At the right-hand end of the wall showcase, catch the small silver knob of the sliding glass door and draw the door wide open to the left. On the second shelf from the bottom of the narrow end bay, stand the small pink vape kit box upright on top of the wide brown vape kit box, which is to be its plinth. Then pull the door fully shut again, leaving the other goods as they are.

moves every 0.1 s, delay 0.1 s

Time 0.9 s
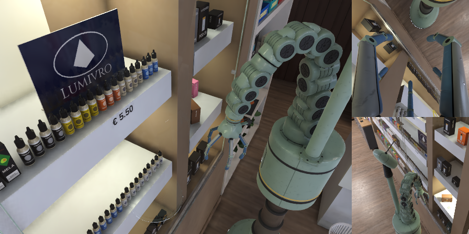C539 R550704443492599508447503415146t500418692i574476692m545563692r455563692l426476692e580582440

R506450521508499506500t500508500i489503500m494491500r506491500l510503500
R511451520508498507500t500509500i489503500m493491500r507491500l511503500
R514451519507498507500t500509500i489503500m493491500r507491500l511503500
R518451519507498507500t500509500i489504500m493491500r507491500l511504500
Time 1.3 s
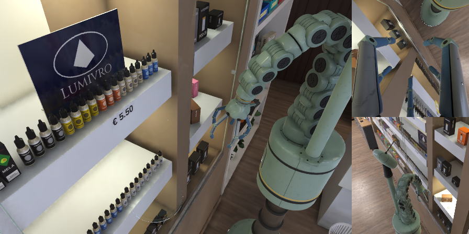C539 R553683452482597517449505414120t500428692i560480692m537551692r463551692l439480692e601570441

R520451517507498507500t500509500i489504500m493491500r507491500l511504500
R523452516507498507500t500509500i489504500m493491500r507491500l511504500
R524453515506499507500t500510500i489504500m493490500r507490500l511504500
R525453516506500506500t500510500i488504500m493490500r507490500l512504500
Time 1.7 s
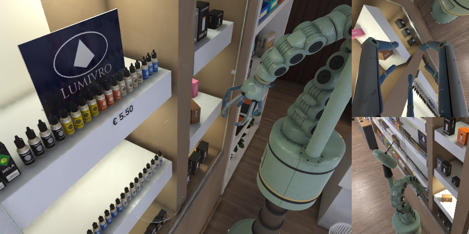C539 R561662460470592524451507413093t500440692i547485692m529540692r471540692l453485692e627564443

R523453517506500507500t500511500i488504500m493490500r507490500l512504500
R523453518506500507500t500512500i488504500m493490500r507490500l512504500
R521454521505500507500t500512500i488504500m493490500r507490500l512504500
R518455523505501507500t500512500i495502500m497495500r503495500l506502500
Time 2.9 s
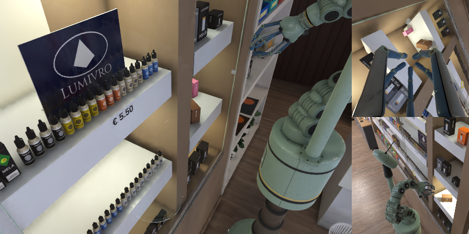C539 R579606494440567543445505417034t500475691i521493690m513518690r487518690l479493690e675567459

R505473530505502509500
R506475528505501509500
R506477527505501509500
R506479525505501509500
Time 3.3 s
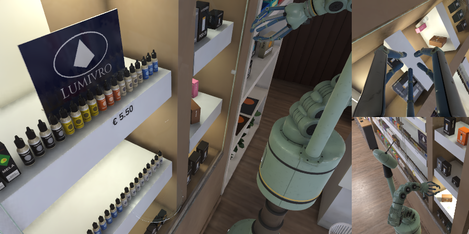C539 R581594507432556548443502418041t500473692i526492692m516522692r484522692l474492692e681572468

R506480524504500509500
R506482524504500508500
R507483525503500508500
R508483523503500508500
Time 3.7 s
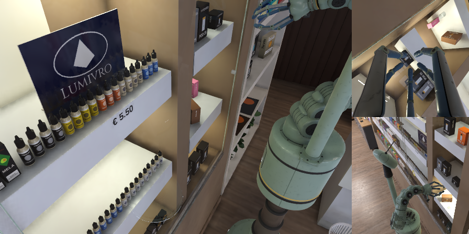C539 R584585517426544551444500417041t500473692i526492692m516522692r484522692l474492692e684579478

R507485521503500508500
R506487518503500507500e501517508
R504491512e502509500
R502496504501501502500e500503497
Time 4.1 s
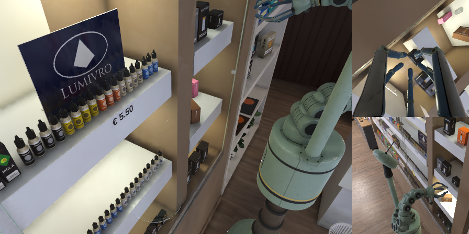C539 R586579526421535551445497417041t500473692i526492692m516522692r484522692l474492692e685587486

hold
hold
hold
hold
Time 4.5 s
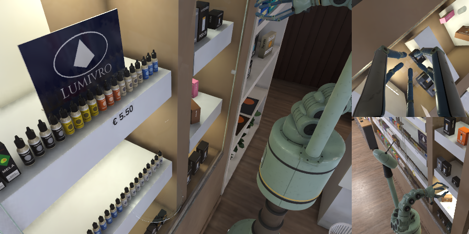C539 R586578526421533552444497417041t500473692i526492692m516522692r484522692l474492692e685588485

hold
R500501500
R500504500e500504501
R500508501e500508500
R500512500e500512499
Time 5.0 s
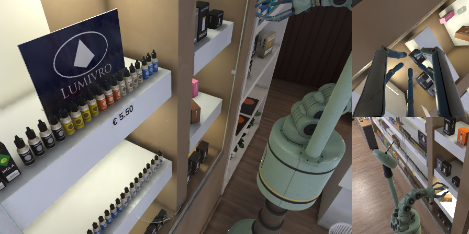C539 R586579526421533552444497417041t500473692i526492692m516522692r484522692l474492692e685589486

R500516499e500516500
R500520500e500520501
R500524501e499523501
R500527501e498527502
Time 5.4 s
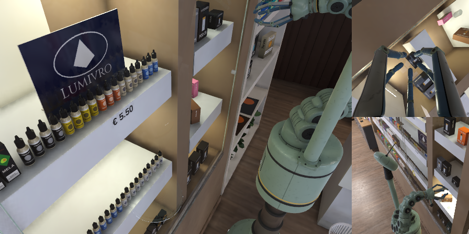C539 R586585526421533552444497417041t500473692i526492692m516522692r484522692l474492692e685596486

R500526500e498528502
R500524500e498525502
R500521500e500519500
R500522500e500520500
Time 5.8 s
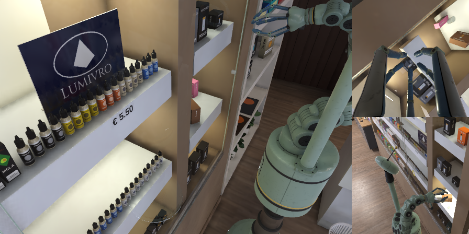C539 R587596526421533552444497417041t500473692i526492692m516522692r484522692l474492692e684608487

R500523500e500521500
R500523500e500522499
R499523500e500521499
R500523500e500522500
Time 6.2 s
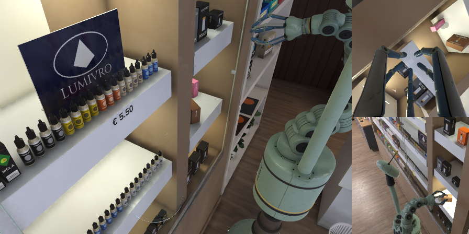C539 R587606526421533552444497417041t500473692i526492692m516522692r484522692l474492692e684617487

R500523500e500523500
R500522500e501521499
R500522500e501521499
R500523500e500522500
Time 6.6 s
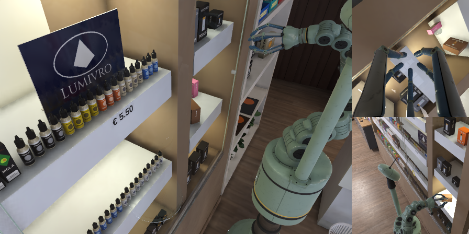C539 R586615526421533552444497417041t500473692i526492692m516522692r484522692l474492692e684627487

R500524500e500524500
R500524500e500523500
R500523500e500523500
R500523500e500522500
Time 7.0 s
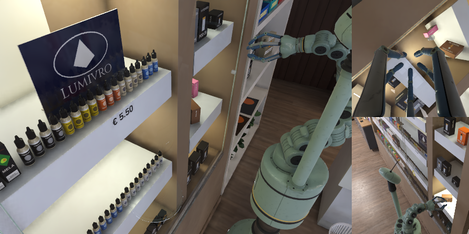C539 R586625526421533552444497417041t500473692i526492692m516522692r484522692l474492692e684636487

R500522500e500522499
R500522500e500521500
R500523500e500522501
R500523500e500523500
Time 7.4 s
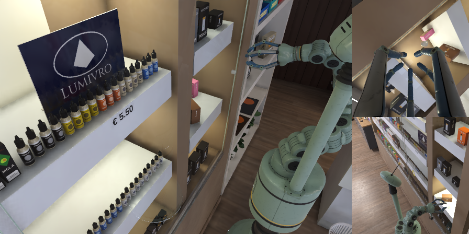C539 R587635526421533552444497417041t500473692i526492692m516522692r484522692l474492692e684646487

R500521500e501520499
R500521500e501520499
R500523500e500522500
R500523500e500523500
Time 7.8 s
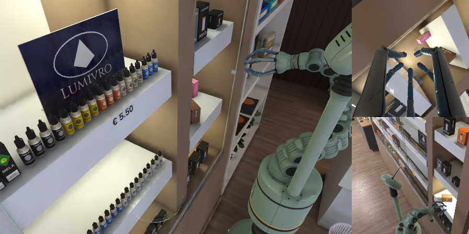C539 R586644526421533552444497417041t500473692i526492692m516522692r484522692l474492692e684655487

R500521500e501520498
R500519500e502516497
R500515500e503513496
R500511500e502510497
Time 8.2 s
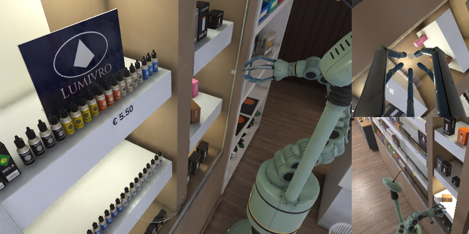C539 R586653526421533552444497417041t500473692i526492692m516522692r484522692l474492692e685664486

R500507500e500507500
hold
hold
hold
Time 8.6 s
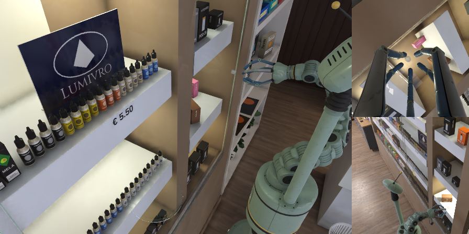C539 R586656526421533552444497417041t500473692i526492692m516522692r484522692l474492692e685666486

hold
R492501504
R483502508
R476502511
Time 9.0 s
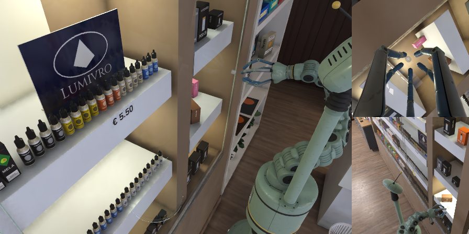C539 R584656527421533552444497417041t500473692i526492692m516522692r484522692l474492692e684666486

R477501512
R481500510
R487500507
R495499503
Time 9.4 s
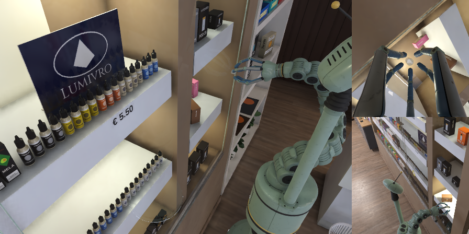C539 R575657532421534552444497417041t500473692i526492692m516522692r484522692l474492692e677665489

R498500501
hold
hold
Rt500503500i497501500m498497500r502497500l503501500
R499500501t500505500i495502500m497496500r503496500l505502500
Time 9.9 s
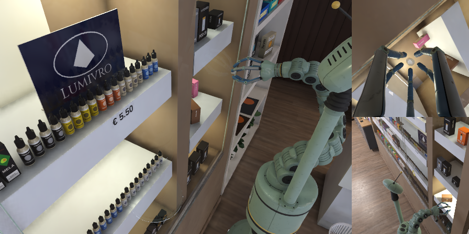C539 R575656533421533552444497417041t500473692i526492692m516522692r484522692l474492692e675665490

R498500501t500505500i495502500m497496500r503496500l505502500
R498500501t500505500i495502500m497496500r503496500l505502500
R498500501t500505500i495502500m497496500r503496500l505502500
Rt500505500i495502500m497496500r503496500l505502500
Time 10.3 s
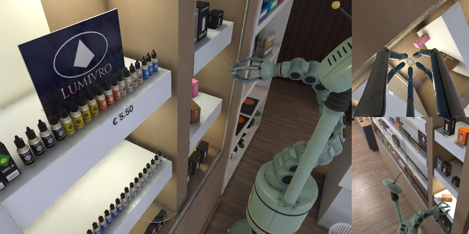C539 R574656533421533552444497417030t500479692i520493692m513517692r487517692l480493691e675664490

Rt500505500i495502500m497496500r503496500l505501500
Rt500505500i494502500m497496500r503496500l504501500
Rt500501500i499500500m499499500r503496500l505502500
Rt500508497i488504495m492490495r507490496l511503496
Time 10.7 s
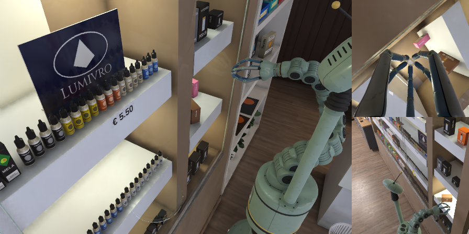C539 R574656533421533552444497417020t500484692i517495693m510514692r491512692l486495692e675664490

Rt500525488i465511481m478470482r521472482l533511483
R498501498t500533483i454515473m472462474r527463474l543514474
R496501493499499499500r526465475l541513475
R492501487499497499500t500534482i453515471m472462472r526464474l542514474
R488501478499495498500t500538479i448517466m470458468r529461470l547515470
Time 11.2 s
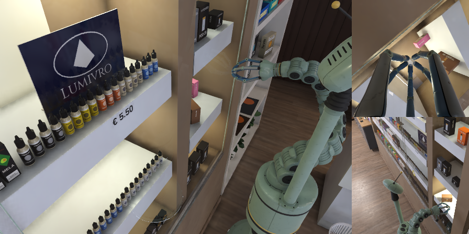C539 R573656533421534552444497417015t500486691i516495692m508511691r493510690l488496690e675664489

R482501469499494498500t500542475i443518460m467454463r531457465l552516464
R478501462498493498500t500544473i441519458m465452459r533454460l554518460
R474501456498492497500t500544474r533455461l554518461
R473500453498491497500
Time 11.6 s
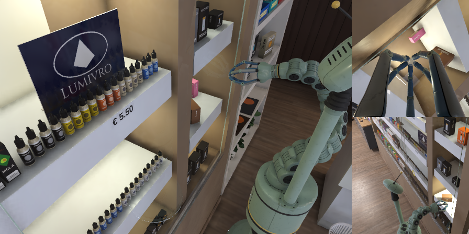C539 R567656523419536547449497414014t500486691i516495692m508511691r493509690l488496690e673659487

R472501452498491497500
R472501452498491497500
R473501452498491497500
R473501451498491497500t500542475m464451457r533454460e481480487
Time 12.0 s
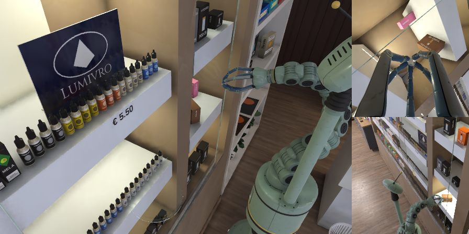C539 R556656505417539539456497410014t500487690i516495692m509512692r493509690l488496690e669649480

R472501451498492497500e479481487
R472501450498492497500
R472501449499491497500
R472501449499491497500t500541476i441520457l553518463
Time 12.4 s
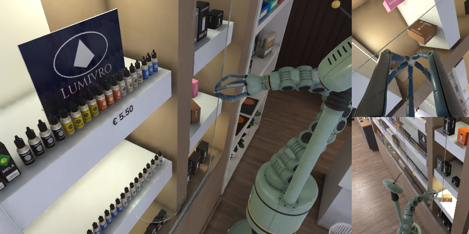C539 R545656487415541533462497407014t500487690i516495692m509512692r493509690l488496689e661641471

R472501449498491497500
R472501449498490497500
R473501449499490498500
R473502449499490498500t500541477i441520457m464450455l553518464
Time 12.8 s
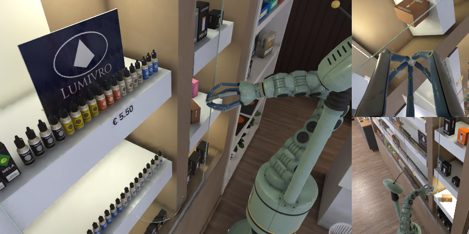C539 R533656468413542527469497405014t500487689i516495692m509513693r493509690l488496689e652635461

R473502450499489498500
R473502450499489498500t500540478i441520457r534455460l552518465
R473502450499489497500i441521457r534455460l552518465
R473502450499488497500i440521456m463449453r534455460l552518465
